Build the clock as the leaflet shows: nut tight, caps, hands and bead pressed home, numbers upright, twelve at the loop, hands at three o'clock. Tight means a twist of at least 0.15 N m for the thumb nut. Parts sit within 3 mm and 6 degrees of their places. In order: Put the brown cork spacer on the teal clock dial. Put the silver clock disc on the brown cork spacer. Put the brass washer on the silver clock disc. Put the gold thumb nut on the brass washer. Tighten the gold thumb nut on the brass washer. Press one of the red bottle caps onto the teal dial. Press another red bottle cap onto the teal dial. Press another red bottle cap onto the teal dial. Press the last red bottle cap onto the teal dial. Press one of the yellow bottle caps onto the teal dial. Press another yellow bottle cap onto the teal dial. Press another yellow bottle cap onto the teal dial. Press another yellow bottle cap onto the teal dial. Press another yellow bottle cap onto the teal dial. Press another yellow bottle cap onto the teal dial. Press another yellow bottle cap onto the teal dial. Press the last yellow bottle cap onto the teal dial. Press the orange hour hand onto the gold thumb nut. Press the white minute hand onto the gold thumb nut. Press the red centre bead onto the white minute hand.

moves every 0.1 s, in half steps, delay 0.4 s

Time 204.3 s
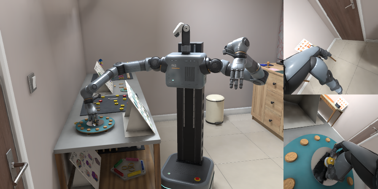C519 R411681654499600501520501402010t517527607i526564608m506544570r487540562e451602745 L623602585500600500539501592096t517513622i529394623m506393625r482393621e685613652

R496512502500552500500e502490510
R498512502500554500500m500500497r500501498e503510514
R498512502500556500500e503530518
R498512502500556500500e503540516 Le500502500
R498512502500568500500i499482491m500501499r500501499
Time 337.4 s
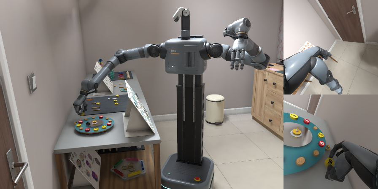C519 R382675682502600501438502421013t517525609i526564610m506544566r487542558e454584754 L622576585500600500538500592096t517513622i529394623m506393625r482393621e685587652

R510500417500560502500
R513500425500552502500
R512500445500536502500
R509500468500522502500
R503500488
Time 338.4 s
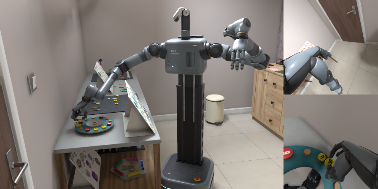C519 R386675655501600500404501474013t517525609i526564610m506545564r486543557e456602736 L622576585500600500538500592096t517513622i529394623m506393625r482393621e685587652

Re486462495
Re486458495
Re486458491
Re487460489
Re489462486
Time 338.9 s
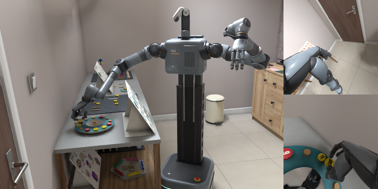C519 R386675655501600500404501473013t517525609i526564610m506545564r486543557e454597735 L622576585500600500539500592096t517513622i529394623m506393625r482393621e685587652

Re491464486
Re493464484
R500498500e495470486
R498498500e497466484
Re497468480
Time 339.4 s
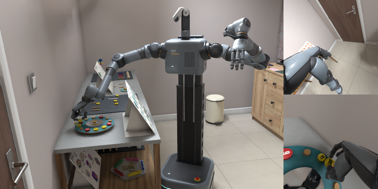C519 R386675655501600500404501473013t517525609i526564610m506545564r486543557e451587732 L622576585500600500539500592096t517513622i529394623m506393625r482393621e685587652

Re497470478
Re499476484
R500498500
hold
hold
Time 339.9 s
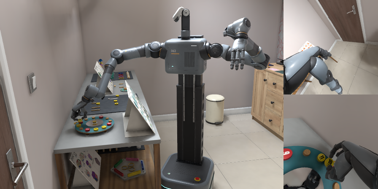C519 R386675655501600500404501473013t517525609i526564610m506545564r486543557e450579727 L622576585500600500538500592096t517513622i529394623m506393625r482393621e685587652

R504500490500508500500
R507502476500518502500
R514502451500532502500
R519502431500544502500
R523504427500546502500e526532411
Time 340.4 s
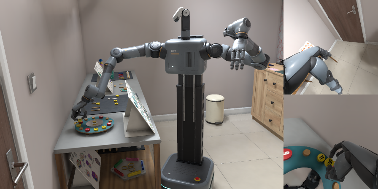C519 R386675655501600500403501476013t517525609i526564610m506545564r486543557e450578726 L622576585500600500539500592096t517513622i529394623m506393625r482393621e685587652

R521508437500540502500
R516506455500528502500
R511506473500516500500
R504504490
R500502498500502502500
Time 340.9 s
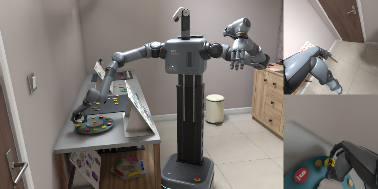C519 R390676639500600500401500510013t517525609i526564610m506545564r486543557e455585707 L622576585500600500538500592096t517513622i529394623m506393625r482393621e685587652

hold
hold
hold
hold
hold
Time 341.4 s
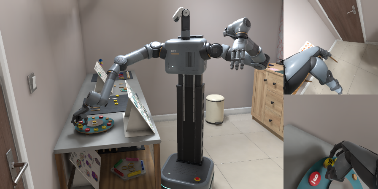C519 R391677636499600500402499518013t517525609i526564610m506545564r486543557e458588702 L622576585500600500538500592096t517513622i529394623m506393625r482393621e685587652

R502504502500498498500
R502510502500496498500t505521490i499480488r500500499
R502516502
R502518500
R500516500
R500512500
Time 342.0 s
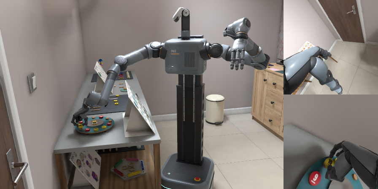C519 R392678636500600500401500516013t517525609i526564610m506545564r486543557e458589702 L622576585500600500539500592096t517513622i529394623m506393625r482393621e685587652

R500512500
R502518500
R502524500
R502530500502500498500
R502536500t502520491
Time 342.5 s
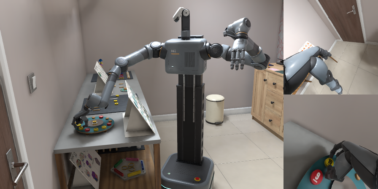C519 R392681636500600500401500516013t517525609i526564610m506545564r486543556e459591701 L622576585500600500539500592096t517513622i529394623m506393625r482393621e685587652

R502540500
R502542500
hold
R502540502
hold
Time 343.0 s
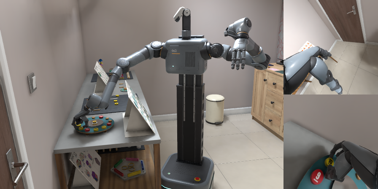C519 R392682636499600499401499517013t517525607i526565609m506545564r486543556e461593700 L624576586499600499539501592096t517513622i529394623m506393625r482393621e685587652

hold
hold
R502530502t502510497i499489496
R502520502t500500499i500499500
R502510502t500499500i500501500
R502502502i500500501
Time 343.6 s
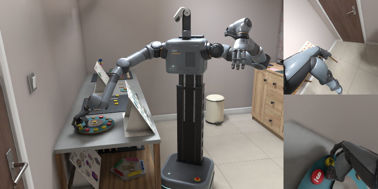C519 R392682636499600499401499517013t516525607i526565609m506545564r486543556e461594699 L624576586499600499539501592096t517513622i529394623m506393625r482393621e685587652

R502498500t500498500i500501500
R502496500t500498500i500502500
Rt500495501i501508500m500499503r500499502
Rt501496501i501508500m500499506r500498506
Ri500505500m500498507r500498507
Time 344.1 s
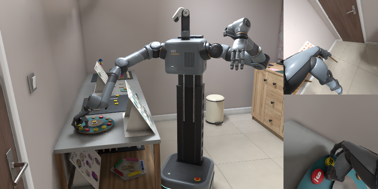C519 R392682636500600500401500516014t516525607i526566609m506545564r486543556e460592701 L622576585500600500538500592096t517513622i529394623m506393625r482393621e685587652

Ri500501500m500500507r500498506
R500490502i500499500m500500505r500499505
R500480504t500498500i500501500
R493466522500498500500m500500502
R486458545500496500500e468448553
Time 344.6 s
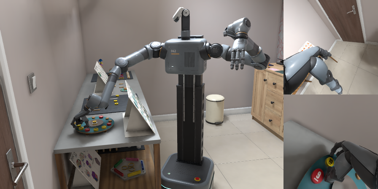C519 R392682636500600500401500516022t517520607i526574609m506543570r487541562e460592701 L622576585500600500538500592096t517513622i529394623m506393625r482393621e685587652

R479452565500494500500
R477454577502492498500
R478456583502492498500
R481460579502492498500
R485466569502494498500r500500501
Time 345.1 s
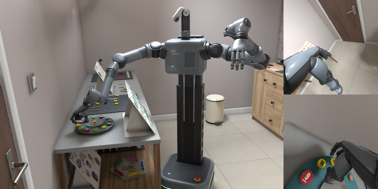C519 R390673644500600500401500514025t517518607i527575609m506544575r487540566e453582712 L622576585500600500538500592096t517513622i529394623m506393625r482393621e685587652

R488474555500494498500
R492482536
R495490524
R498496510502498500500
hold
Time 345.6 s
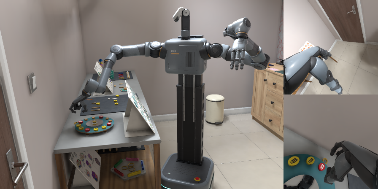C519 R385663663501600501400501507025t517518607i527575609m506544575r487540567e450570730 L622576585500600500539500592096t517513622i529394623m506393625r482393621e685587652

R500500500500500500500
hold
hold
Re500506506
Re498518510
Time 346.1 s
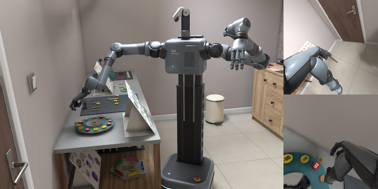C519 R384662666501600502400501505025t517518607i527575609m506544575r487540567e450569733 L622576585500600500539500592096t517513622i529394623m506393625r482393621e685587652

Re501528516 Le500498500
Re501532516
Re503534518
Re503530514
Re503532512
Re505538514
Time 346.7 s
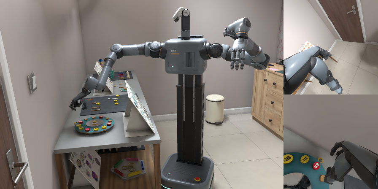C519 R384661666501600501400501506025t517518607i527575609m506544575r487540567e450572735 L622576585500600500538500592096t517513622i529394623m506393625r482393621e685587652

R500502500e507540514
Re506540510
Re508546508
R502500500e512552509
Re514552507
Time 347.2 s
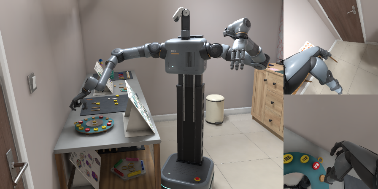C519 R384662666501600501400501506025t517518607i527575609m506544575r487540567e451581739 L622576585500600500539500592096t517513622i529394623m506393625r482393621e685587652

Re516554501
Re520556499
R502502500e514542495
Re508520498
R500500500500500500500
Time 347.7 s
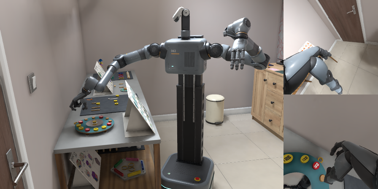C519 R384661666501600501400501506025t517518607i527575609m506544575r487540567e454596742 L622576585500600500539500592096t517513622i529394623m506393625r482393621e685587652

hold
hold
R500490508
R501480520500498500500
R504466544500496500500
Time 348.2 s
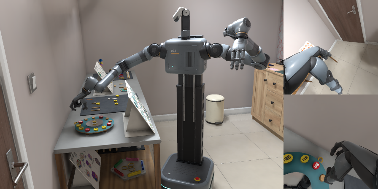C519 R384662666501600501400501506025t517518607i527575609m506544575r487540567e456602742 L622576585500600500539500592096t517513622i529394623m506393625r482393621e685587652

R507456568500494500500
R510448588500492500500
R512450600500490500500
R513454604500488498500
R513462606500488498500
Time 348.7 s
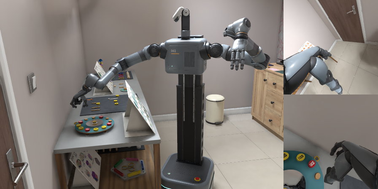C519 R385655675501600501400501503025t517518607i527575609m506544575r487540567e456596752 L622576585500600500538500592096t517513622i529394623m506393625r482393621e685587652

R513470608500488498500
R513478616500490500500
R511486620500490500500
R511494622500490500500e577538573
R511504620500488500500e583564556
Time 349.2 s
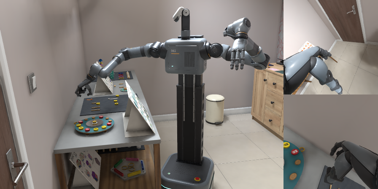C519 R388644702501600501400501492025t517518607i527575609m506544575r487540567e465583778 L622576585500600500539500592096t517513622i529394623m506393625r482393621e685587652

R513514620500488498500e586574542
R513522616500488498500e579568527
R515532613502488500500e573550521
R513538608502490500500e563542513
R513542602500490500500e552530510
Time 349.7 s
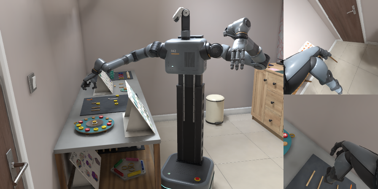C519 R391642731500600500401500483025t517518607i527575609m506544575r487540567e481591794 L622576585500600500538500592096t517513622i529394623m506393625r482393621e685587652

R510542586500492500500e542532500
R507540568502494500500e530528495
R506532544500496500500e516518495
R503520524500496500500
R500510510
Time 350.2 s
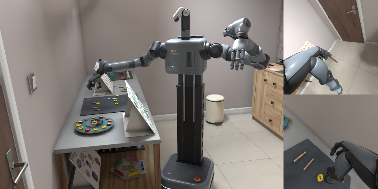C519 R394652762500600500404500473025t517518607i527575609m506544575r487540567e502606799 L622576585500600500539500592096t517513622i529394623m506393625r482393621e685587652

R500504502
hold
hold
hold
hold
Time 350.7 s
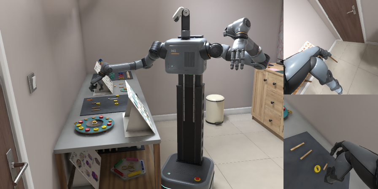C519 R395657768500600500405500470025t517518607i527575609m506544575r487540567e504608799 L622576585500600500538500592096t517513622i529394623m506393625r482393621e685587652

hold
R500498498
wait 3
R500504500 L500502500
R500514500e500514500 L500514500e500512500
R500530500e500532500 L500530500e500530500
R500544500e500544500 L500544500e500542502
R500552500e500546498 L500552500e500550504
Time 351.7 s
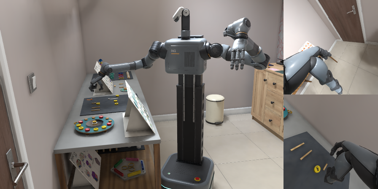C519 R395657768500600500405500470025t517518607i527575609m506544575r487540567e504608799 L622576585500600500538500592096t517513622i529394623m506393625r482393621e685587652

R500548500e500544498 L500548500e500546502
R500544502e500542500 L500544500e500542502
R500542502e500542500 L500540500e500540500
R500540500e500540500 L500540500e500540500
R500536500e500538500 L500538500e500538500
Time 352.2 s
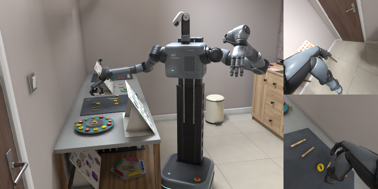C519 R395668768500600500405500470025t517518607i527575609m506544575r487540567e504618798 L622588585500600500538500592096t517513622i529394623m506393625r482393621e685598653

R500534500e500538502 L500536500e500538498
R502526500e500536504 L500526500e500532494
R500514500 L500512500
hold
hold
